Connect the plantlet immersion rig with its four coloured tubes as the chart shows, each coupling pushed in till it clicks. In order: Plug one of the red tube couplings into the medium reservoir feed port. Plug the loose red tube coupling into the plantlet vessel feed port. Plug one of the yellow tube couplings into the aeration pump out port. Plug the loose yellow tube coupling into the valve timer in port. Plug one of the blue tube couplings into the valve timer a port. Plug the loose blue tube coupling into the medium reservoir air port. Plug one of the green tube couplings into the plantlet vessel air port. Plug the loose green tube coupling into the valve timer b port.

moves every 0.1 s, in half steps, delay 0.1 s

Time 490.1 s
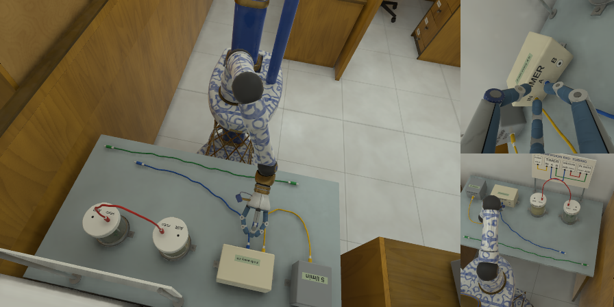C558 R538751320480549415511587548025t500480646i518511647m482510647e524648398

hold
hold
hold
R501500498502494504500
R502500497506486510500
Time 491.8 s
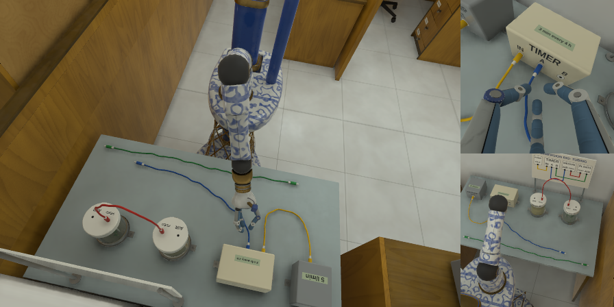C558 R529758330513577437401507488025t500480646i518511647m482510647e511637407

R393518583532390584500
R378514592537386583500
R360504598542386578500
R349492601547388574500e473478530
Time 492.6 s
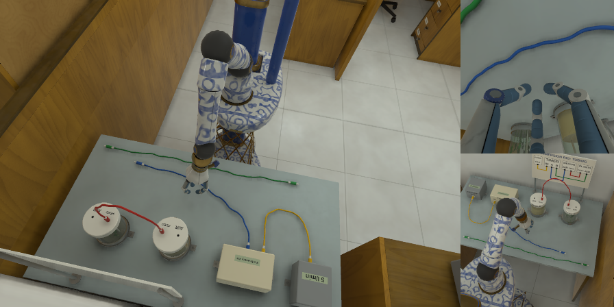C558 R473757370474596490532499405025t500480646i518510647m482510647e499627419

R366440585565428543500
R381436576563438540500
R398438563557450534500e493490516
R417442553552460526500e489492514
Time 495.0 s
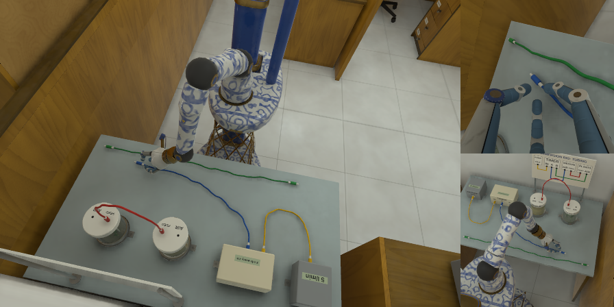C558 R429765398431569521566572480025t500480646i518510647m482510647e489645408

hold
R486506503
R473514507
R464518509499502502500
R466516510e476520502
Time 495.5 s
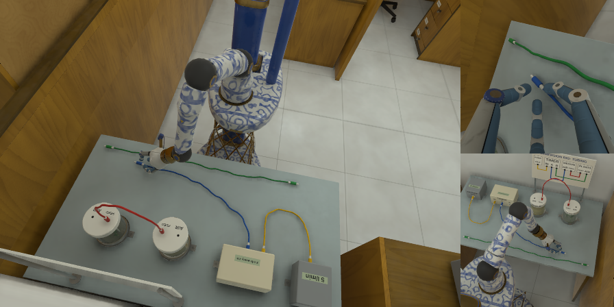C558 R426767399431569521566572480025t500480646i518510647m482510647e487648408

R480516507
R492516502
R498516499
R500516500
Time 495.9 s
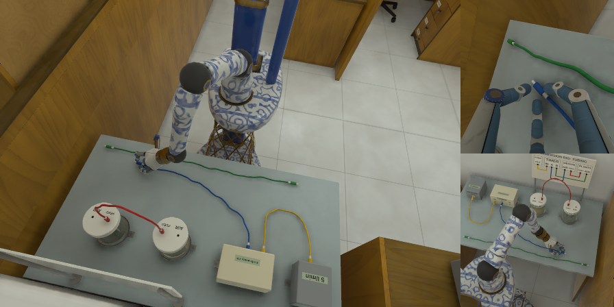C558 R422770400431569522566572479025t500480646i518510647m482510647e484650408

R500514500
R500512500
Rm500502500
Ri500504501
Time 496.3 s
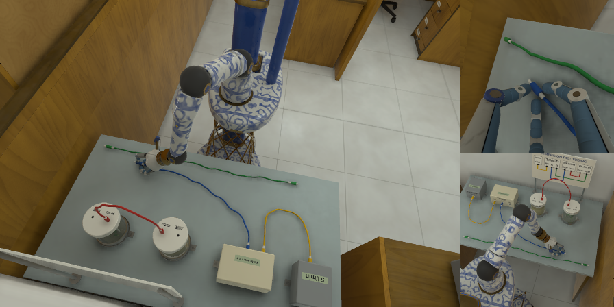C558 R422773400431569521566573479023t500480646i518507646m482507646e484653407

Ri500505501m500505501
Ri500506501m500506501
Rt500499500i489498501m511497501
Ri479493493m520492493
Ri481494493m519493493
Ri489498496m512498495
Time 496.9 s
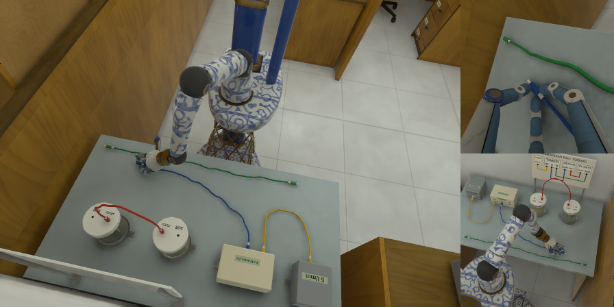C558 R422773400431569521566572479012t500479646i510504646m490504646e484653407

Ri490501497m511500496
hold
Rm511499496
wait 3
R500494500
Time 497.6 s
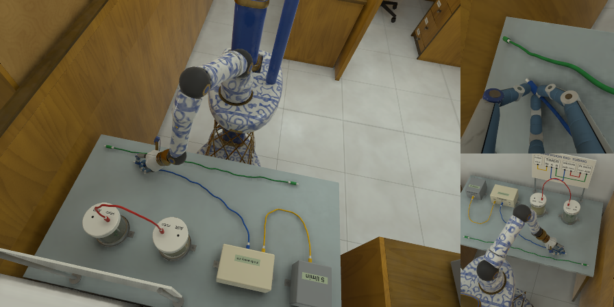C558 R422774400431569521566572479011t500479646i510503646m490503646e484653407

R501486498
R503470495
R507460492
R507460488
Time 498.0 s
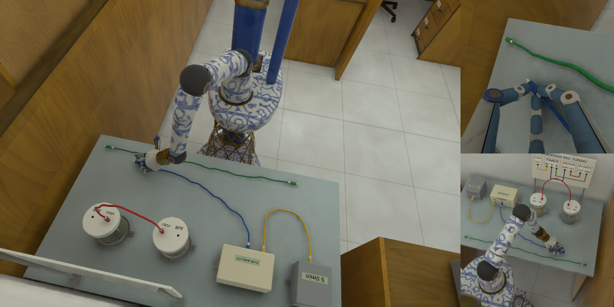C558 R422770399431569521566572479011t500479646i510503646m490503646e485651408

R506466490
R504480493
hold
hold
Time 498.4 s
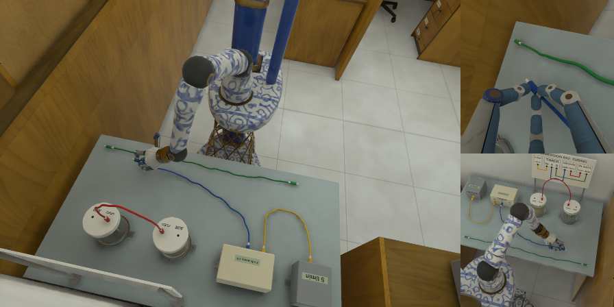C558 R424764397431569521566572479011t500479646i510503646m490503646e487645410

hold
R503496495497504498500
R508490486493506496500
R516484477487510495500
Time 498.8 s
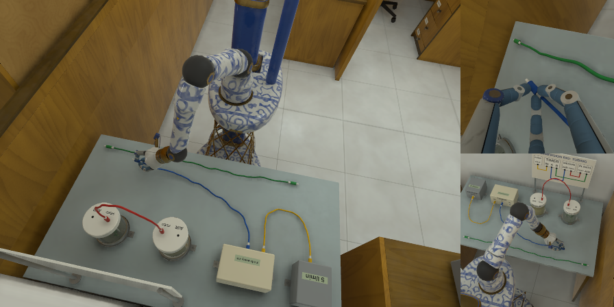C558 R424763396432570521566571476011t500479646i510503646m490503646e487644410

R522478471479516492500
R527472462474520489500
R530470457472522488500
R532466454470524487500
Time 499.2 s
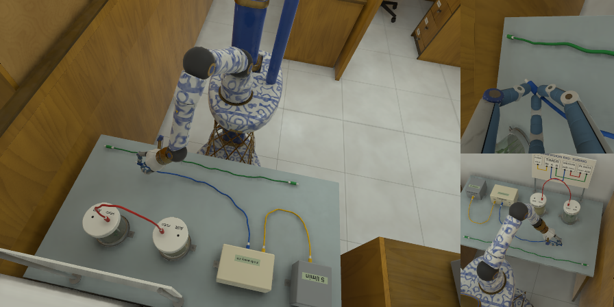C558 R429758389439577518566563459011t500479646i510503646m490503646e487640413

R532464454469524489500
R531464456469524489500
R534464455470524487500
R532464454469524486500
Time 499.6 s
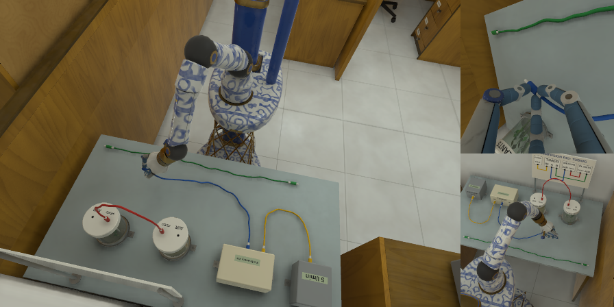C558 R437750378449585509560543433011t500479646i510503646m491503646e488633419

R531464456468522488500
R533464457470522487500
R534462455470522487500
R532462454470524487500
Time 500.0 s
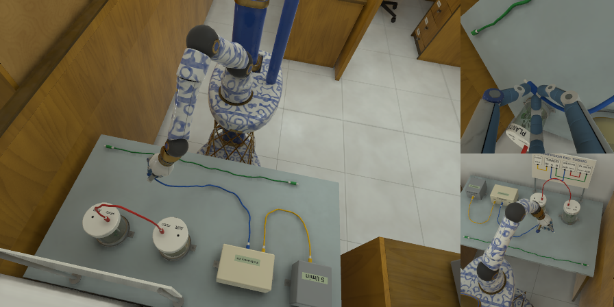C558 R445743368457590498550522416011t500479646i510503646m491503646e490628424

R533464457468524488500
R533464457468524488500
R534464455470524487500
R532464454470522487500
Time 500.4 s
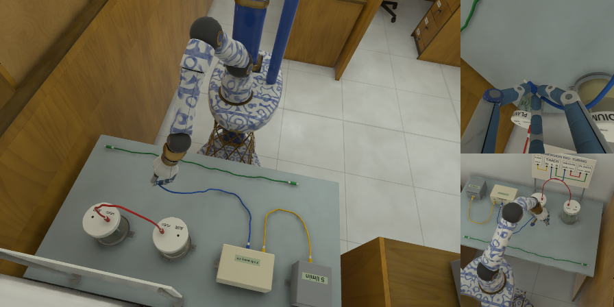C558 R451736360463592486537501407011t500479646i510503646m491503646e492625426

R532468454468522488500e509486512
R533470457468524488500
R534472455470524487500
R535472453470522487500
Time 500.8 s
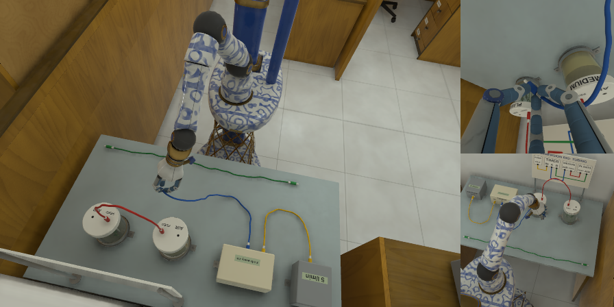C558 R458729350468590472519478404011t500479646i510503646m491503646e495622429

R535474453468522488500
R535478456468524488500
R535480456468524488500
R534482455469522489500
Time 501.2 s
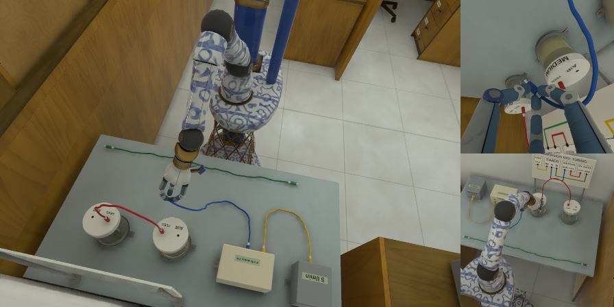C558 R465724340469586458500456410011t500479646i510503646m491503646e500620428

R534486455469522489500
R537490454469522489500
R537492454469524489500
R530494450472522488500
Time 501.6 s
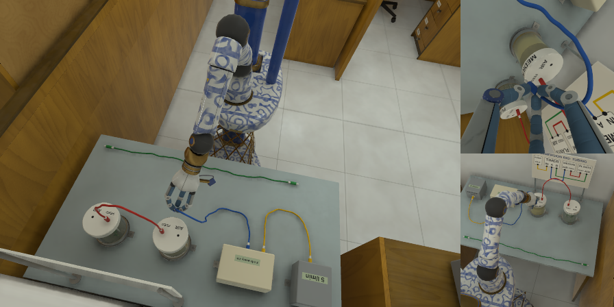C558 R473722329468577445479437425011t500479646i510503646m491503646e516621422

R520498447476518490500
R507504449481514493500
R498506452486510496500
R491508464
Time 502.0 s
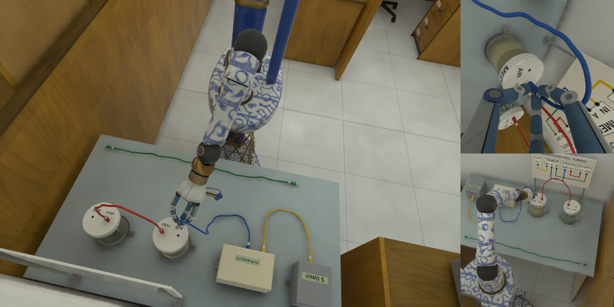C558 R475722318465571438467429437011t500479646i510503646m491503646e525627414

R488508474
R492504486498500499500
hold
hold
